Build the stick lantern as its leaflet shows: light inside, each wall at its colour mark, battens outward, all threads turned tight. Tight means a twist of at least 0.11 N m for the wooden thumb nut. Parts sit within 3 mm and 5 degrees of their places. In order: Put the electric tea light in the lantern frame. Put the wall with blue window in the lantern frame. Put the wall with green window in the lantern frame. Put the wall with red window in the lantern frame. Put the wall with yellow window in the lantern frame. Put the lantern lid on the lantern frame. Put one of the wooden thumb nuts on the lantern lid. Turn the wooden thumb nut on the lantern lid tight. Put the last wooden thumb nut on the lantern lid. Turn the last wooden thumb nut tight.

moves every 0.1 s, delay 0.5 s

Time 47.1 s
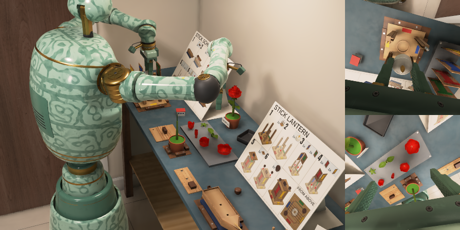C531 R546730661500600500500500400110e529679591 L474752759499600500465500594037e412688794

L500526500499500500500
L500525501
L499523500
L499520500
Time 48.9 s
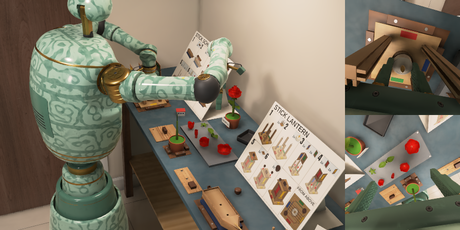C531 R546730661500600500500500400110e529679591 L474779760499600499465500594037e414702793

hold
hold
hold
hold
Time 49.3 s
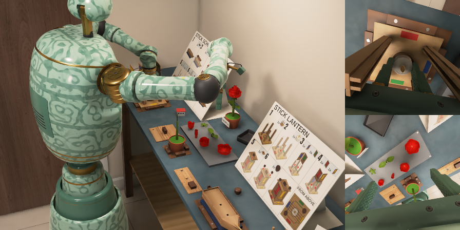C531 R546730661500600500500500400110e529679591 L474781759499600499465500594037e414703792

hold
hold
L500500500500500500513
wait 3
L499495500
L499488500
L500477500
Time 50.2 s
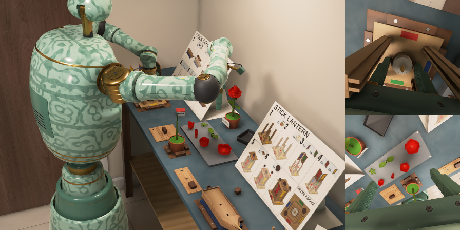C531 R546730661500600500500500400110e529679591 L474781759499600499465500594050e414703792

L499466499
L500457499
L500454499
L499454500
L499455500
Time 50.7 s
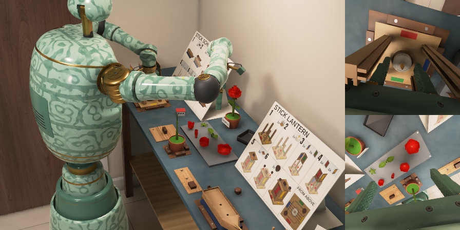C531 R546730661500600500500500400110e529679591 L474774760499600499465500594050e414700793

L499462499
L499472499
L500483500
hold
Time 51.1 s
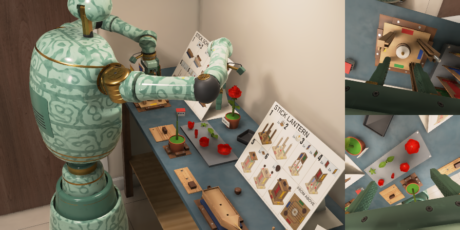C531 R546730661500600500500500400110e529679591 L474757760499600499465500594050e412690794

hold
hold
B497498497
B488493489
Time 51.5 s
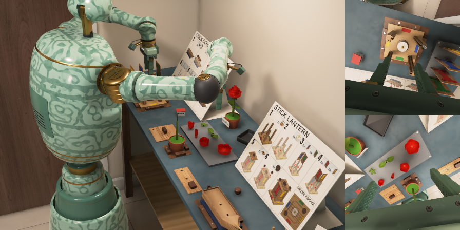C531 R546730661500600500500500400110e529679591 L474744760499600499465500594050e411684794

B477487479
B469483472
B467482470
B472484474
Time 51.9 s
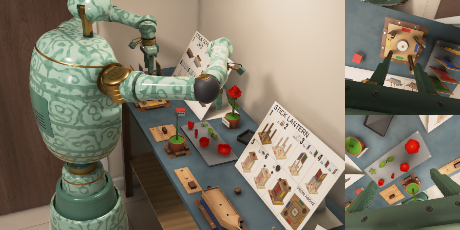C531 R546730660500600500499500400110e529679590 L475745759499600499465501594050e411684793

B482490483
hold
hold
hold
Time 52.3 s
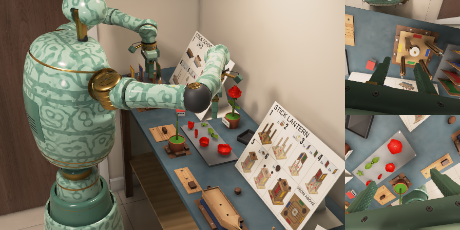C531 R540729638500600500492500400110e518679569 L476744741499600499472500596050e415684781

hold
hold
hold
hold
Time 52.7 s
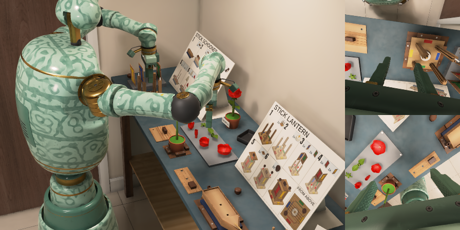C531 R537730630500600500490500401110e513679562 L476744735499600499475500597050e417684776

L498500510500493500497
L495499521500485500490
L492499535500474499500
L491500546500466499492
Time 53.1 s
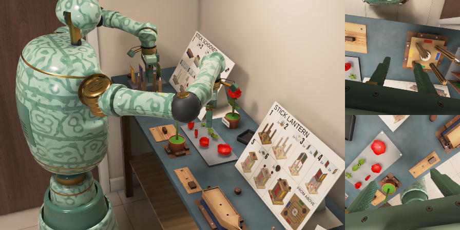C531 R537730630500600500490500401110e513679561 L476744735499600499475500597050e417684776

L490500552500462500500
L489500554500462500496
L489501554501462500500
L489502554501461500500
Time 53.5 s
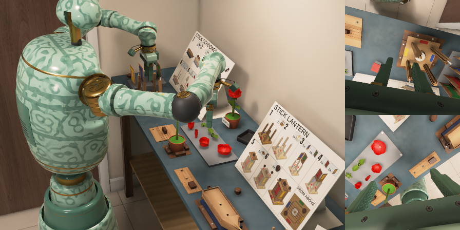C531 R537730630500600500490500401110e513679562 L474744743499600499455500589040e411684778

L489503553501461500500
L489503553500461500500
L489504552500462500500
L490504550501464500500
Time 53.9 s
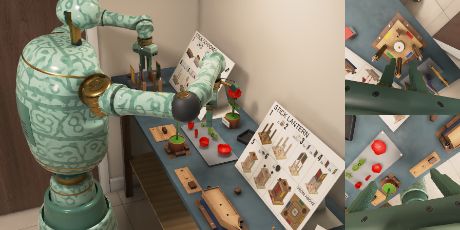C531 R537730630500600500490500401110e513679562 L469745769500600499411500545028e399687781

L492503540501471499500
L495502527501480499500
L497501514501490500500
hold
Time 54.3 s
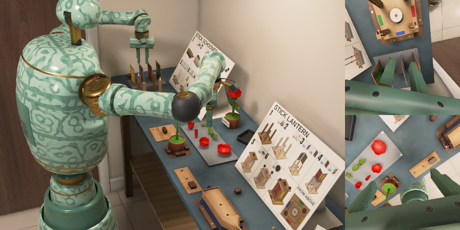C531 R537730630500600500490500401110e513679562 L465746789500600499400500496028e393689782

hold
L500499499500500500500
L500500500
L501507499
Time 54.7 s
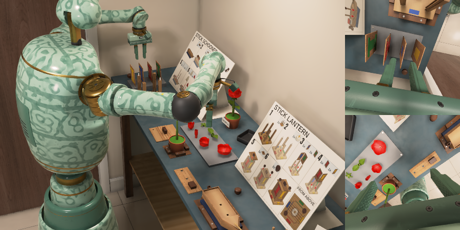C531 R537730630500600500490500401110e513679562 L462748801500600500406500465028e392690782

L501515498
L501523498
L501527498
L501525499
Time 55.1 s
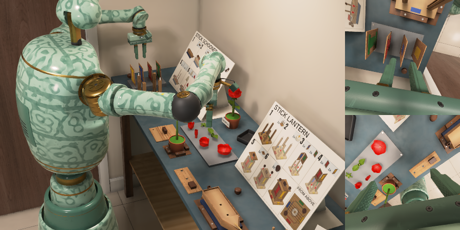C531 R537730630500600500490500401110e513679562 L462748801500600500407500464028e392690782

L500520499
L499515499
L499511500
L500506500
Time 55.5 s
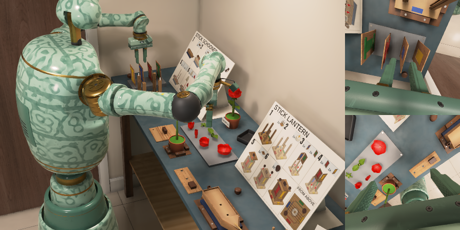C531 R537730630500600500490500401110e513679562 L463757801500600500407500464028e393694782

hold
hold
L499499500500501499472
hold
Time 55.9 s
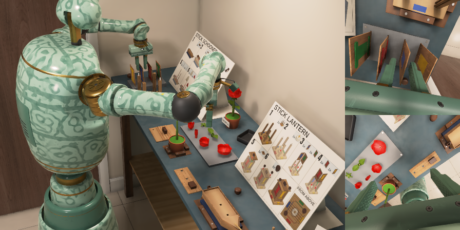C531 R537730630500600500490500401110e513679562 L463764801500600500407500464028e394697782

L499500500500500500500
hold
hold
hold
L500491500
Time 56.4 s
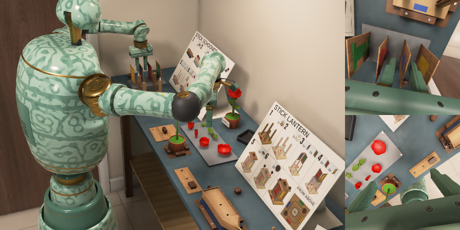C531 R537730630500600500490500401110e513679562 L463764801501600500406500465014e394697782

L500482500
L500470500
L499462499
L499454499e497478500
L499449499
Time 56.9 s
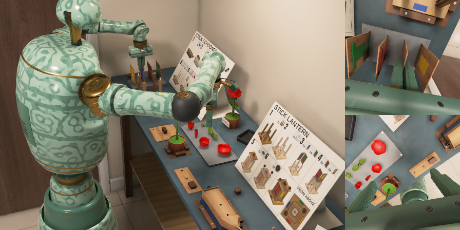C531 R537730630500600500490500401110e513679562 L463764801500600500406500465003e394697782

L500446499
L501449496500502501500
L502464490500513501500
L504480483500525500500
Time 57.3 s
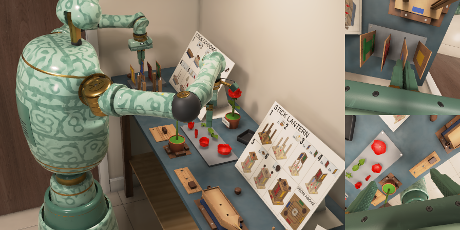C531 R537730630500600500490500401110e513679562 L463751801501600500406501465003e392690782

L506492477500534500500
L507498473500539500500
L507501471500541501500
L507502471500541501500
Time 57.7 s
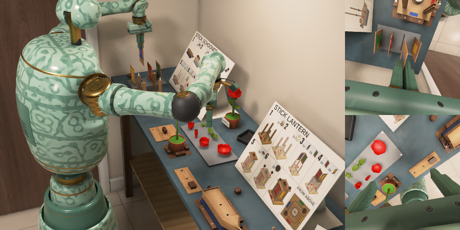C531 R537730630500600500490500401110e513679562 L464728799500600500404500472003e393681782

L507501471500541500500
L507501472500541500500
L507501472500540500500
L507501473500538500500
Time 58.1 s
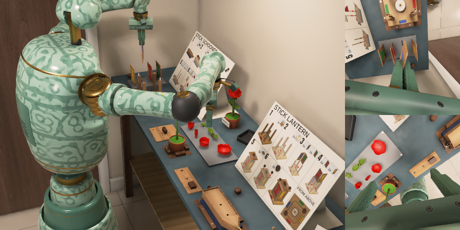C531 R537730630500600500490500401110e513679562 L466726790500600500402500519003e395679781

L505501478500531500500
L503501485499521500500
L501500493499511500500
hold
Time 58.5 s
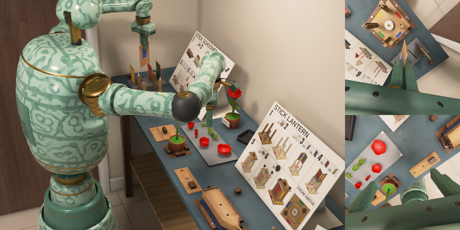C531 R537730630500600500490500401110e513679562 L469727778499600500430500572003e398678781

hold
hold
hold
L499500499
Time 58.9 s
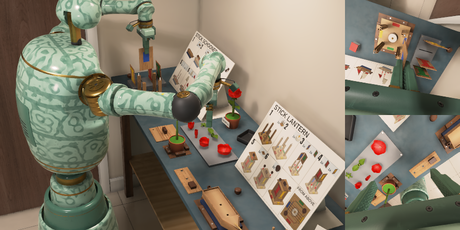C531 R537730630500600500490500401110e513679562 L471728770499600499464500593003e400677780

hold
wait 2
L499504500
L499510500
L498512500
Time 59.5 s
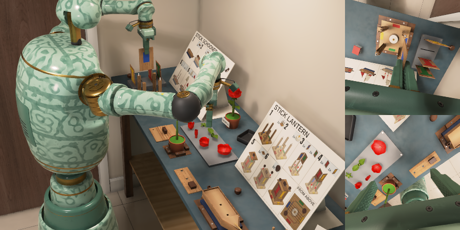C531 R537730630500600500490500401110e513679562 L471728769499600499465500594003e400677780

L499511500
L499507500
hold
hold
hold
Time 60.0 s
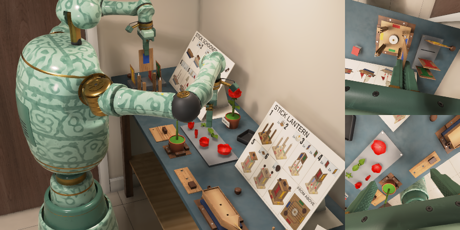C531 R537730630500600500490500401110e513679562 L471731769499600499465500594003e400679780

L500500500
L500502500
L500503499
L500504499
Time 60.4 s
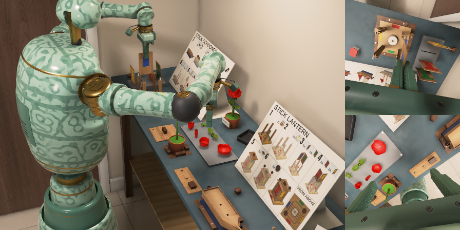C531 R537730630500600500490500401110e513679562 L471733769499600499465500594003e399680781

L500504500
L499504500
L499503500
hold
hold
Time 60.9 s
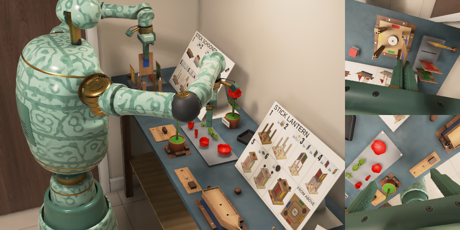C531 R537730630500600500490500401110e513679562 L471734769499600499465500594003e400680781

hold
L500506499
L499515500
L499526500
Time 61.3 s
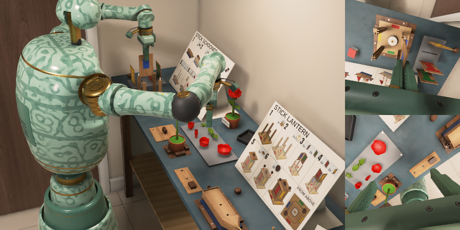C531 R537730630500600500490500401110e513679562 L471736769499600499465500594003e400681781

L499534499
L500537499e504512500
L500537500e503513500
L500531500
L499525499
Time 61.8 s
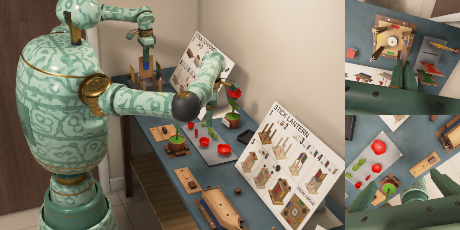C531 R537730630500600500490500401110e513679562 L471740769499600499465500594003e400684781

L499516500
L499509500
hold
hold
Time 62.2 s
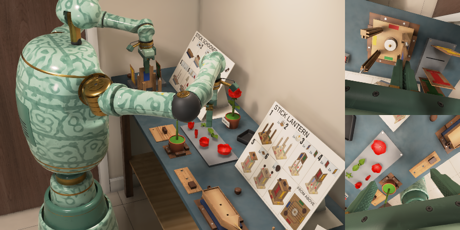C531 R537730630500600500490500401110e513679562 L471756769499600499465500594003e401690781

L500501500500500500511
L500498500
L499489500
L499478500
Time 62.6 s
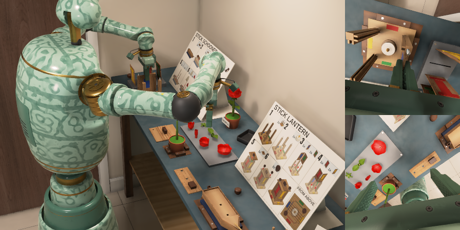C531 R537730630500600500490500401110e513679562 L471762769499600499465501594003e401692781

L500466501
L502459504500498500500
L504468513500486500503
L507483521500472500505
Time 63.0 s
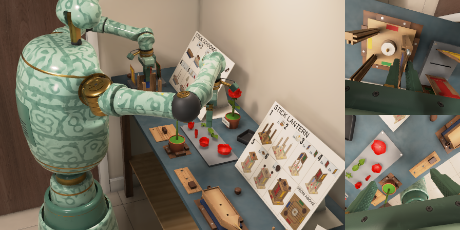C531 R537730630500600500490500401110e513679562 L471761769499600499465500594014e401691781

L510495529500463500500
L512500533500460500500
L512502535500460500500
L512502535500460500505
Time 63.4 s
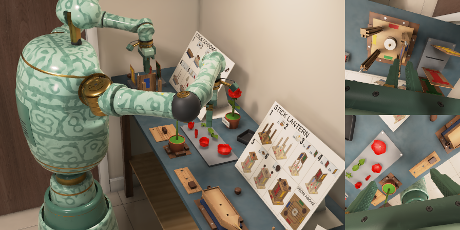C531 R537730630500600500490500401110e513679562 L471747771500600499462500592015e400685781

L512502536501460500500
L512502536501460500503
L512502534501460499500
L512502533501462499500
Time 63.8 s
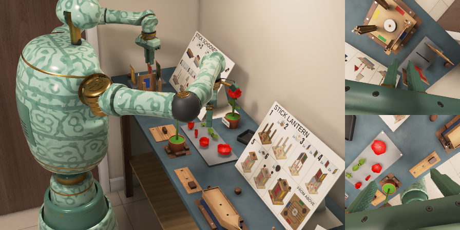C531 R537730630500600500490500401110e513679562 L476745783500600499420500560019e405687780

L509501526501469500500
L506501518501479500500
L503500510501489500500
hold
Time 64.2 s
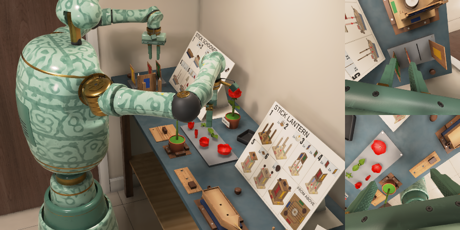C531 R537730630500600500490500401110e513679562 L481746798499600499400499505027e413688778

hold
hold
L500507500
L500516500
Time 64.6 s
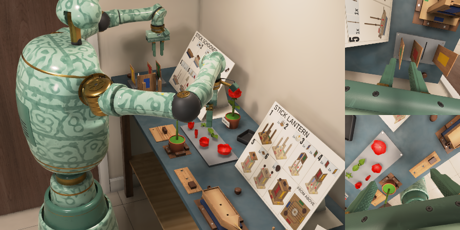C531 R537730630500600500490500401110e513679562 L484747808499600499406499465027e421689774

L500525500501501499500
L500529500
L499526500
L500521499
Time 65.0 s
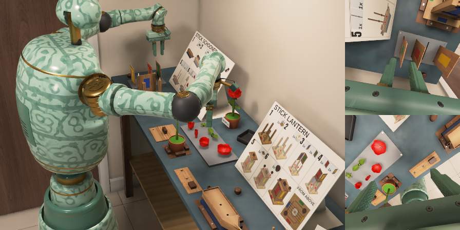C531 R537730630500600500490500401110e513679562 L485747809499600500407499464027e421690774

L500516499
L500512500
L499506500
hold
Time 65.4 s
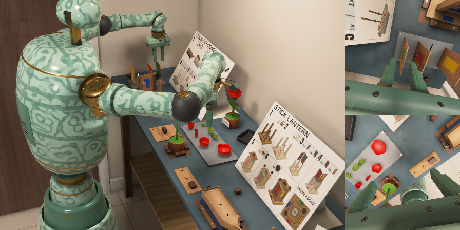C531 R537730630500600500490500401110e513679562 L485758809500600500406500465027e421696774

hold
hold
L500499500500501500473
hold
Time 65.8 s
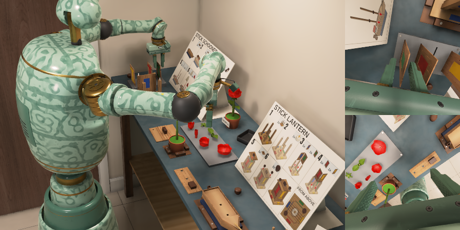C531 R537730630500600500490500401110e513679562 L485764809500600500406500465027e422699773

hold
hold
hold
hold
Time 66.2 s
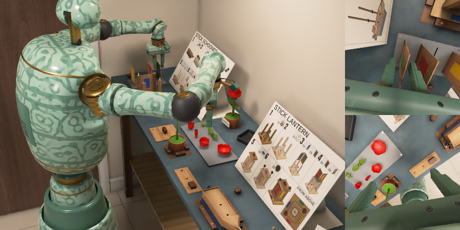C531 R537730630500600500490500401110e513679562 L485765809500600501406500465026e422699773

L500491500
L500481500
L499470500
L499461499
L499453499499500500500
L499448499
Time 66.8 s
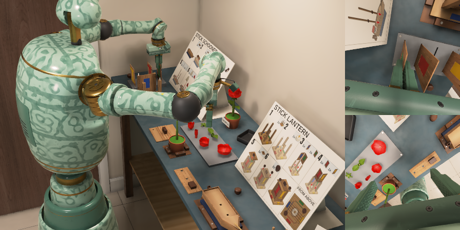C531 R537730630500600500490500401110e513679562 L485764809500600500406500466003e422698774

L499446498
L499449496500502500500
L500464491500514500500
L500480486500527501500
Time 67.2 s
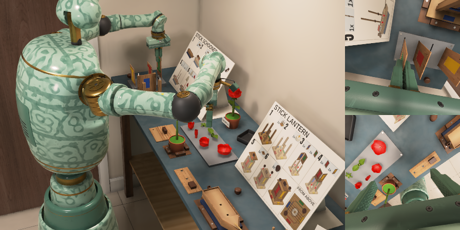C531 R537730630500600500490500401110e513679562 L485751809501600501406501466003e420690775

L499492483500536501500
L499497482500540500500
L499499480500541500500
L499499479500541500500
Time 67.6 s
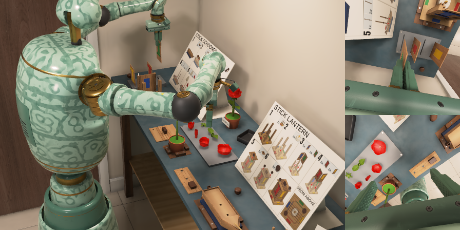C531 R537730630500600500490500401110e513679562 L485729808501600500405501469003e420679774

L499499479500541500500
L499499479500541501500
L499500479500541501500
L500500479500541500500
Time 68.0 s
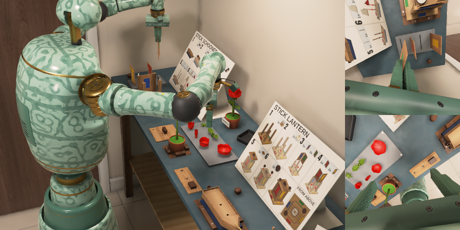C531 R537730630500600500490500401110e513679562 L485726800500600500402500522003e416677775

L499500480500541500500
L499500481500541500500
L499500481500541500500
L500500481500541500500
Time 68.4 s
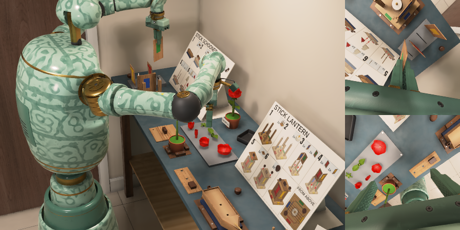C531 R537730630500600500490500401110e513679562 L484726791500600500433500574003e414675776

L499500481501541500500
L499500481501541501500
L499501478500542501500
L499501475499542501500
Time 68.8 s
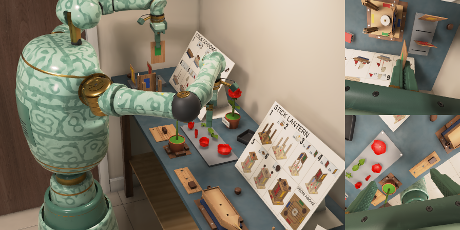C531 R537730630500600500490500401110e513679562 L484726783500600500487500599003e412674776

L499502476499541501500
L499502478500538501500
L499502483500530500500
L499501489500521500500
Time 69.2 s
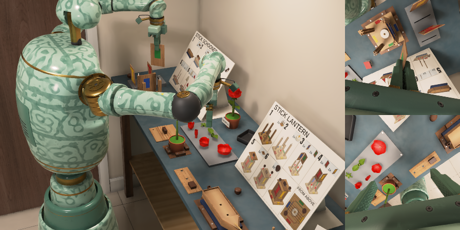C531 R537730630500600500490500401110e513679562 L484726775499600501547500588003e412672776

L499501495499511500500
L500500498
hold
L500499500500500500500
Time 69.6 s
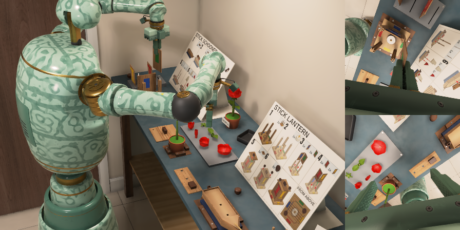C531 R537730630500600500490500401110e513679562 L484727765499600501588501548003e413671775

hold
hold
L499505500
L499510499
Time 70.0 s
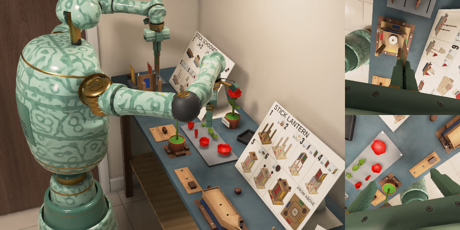C531 R537730630500600500490500401110e513679562 L484728763499600500594501535003e413671775

L499512499
L499510500
L499506500
hold
hold
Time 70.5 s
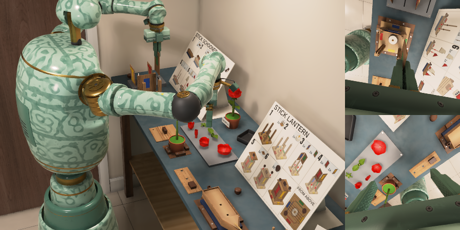C531 R537730630500600500490500401110e513679562 L484730763499600500594501535003e413672775

L500500500
L500502500
L500503500
L499503499
